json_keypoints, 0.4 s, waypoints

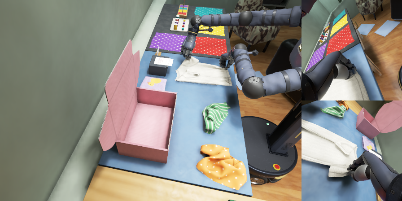R 670 -133 860, -1 -1 -100, 21 98 -1, 0, tips 13 38 125, 21 49 125, 1 49 126, -12 47 122, -28 49 109. L 416 -124 827, 1 -1 -100, -21 98 -1, 0, tips 13 -42 124, 21 -52 126, 1 -51 126, -12 -47 121, -28 -49 109. Base. Camera 654 964 1588, 17 -66 -73, -97 -24 -1
{"right": {"points": [670.8, -131.9, 979.9, 668.1, -143.2, 860.1, 672.2, -123.6, 859.8], "thumb": [13.2, 37.8, 124.9], "index": [21.5, 49.3, 125.4], "middle": [1.5, 49.5, 126.5], "ring": [-12.3, 47.2, 121.6], "little": [-27.6, 48.8, 109.2]}, "left": {"points": [415.3, -123.2, 946.8, 413.7, -114.6, 826.7, 418.0, -134.1, 826.9], "thumb": [13.1, -41.9, 124.5], "index": [21.3, -51.6, 126.0], "middle": [1.3, -50.5, 125.9], "ring": [-12.3, -47.3, 121.4], "little": [-27.8, -48.7, 109.5]}, "base": [0.0, 0.0, 0.000]}

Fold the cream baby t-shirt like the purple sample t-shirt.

{"right": {"points": [667.6, -99.8, 998.5, 664.8, -116.3, 879.3, 668.4, -96.7, 878.2], "thumb": [20.2, 79.6, 101.9], "index": [18.4, 26.9, 113.9], "middle": [5.6, 36.0, 119.1], "ring": [-12.3, 47.6, 121.6], "little": [-27.5, 49.6, 109.2]}, "left": {"points": [412.8, -113.6, 951.0, 412.4, -109.8, 830.7, 416.7, -129.3, 831.7], "thumb": [20.3, -81.3, 101.5], "index": [18.2, -27.2, 114.1], "middle": [5.1, -37.8, 118.9], "ring": [-12.2, -47.3, 121.3], "little": [-27.7, -49.2, 109.1]}}
